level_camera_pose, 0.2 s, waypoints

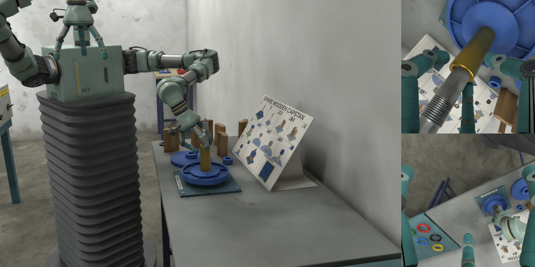R -379 114 1201, 0 100 0, 74 0 67, 142, tips 0 -82 147, 71 41 147, -71 41 147. L 7 456 1282, 51 86 -7, -85 52 13, 52, tips 0 32 145, 30 -19 147, -30 -18 147. Base. Camera 599, 0 30 95, 100 0 0
R405528550500600500574500567142t500500500i500500500m500500500 L502614571551586493415552513052t500500500i500500500m500500500 B500500500

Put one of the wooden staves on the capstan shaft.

L502614571551586493415552513056t500503501i501501500m498499500
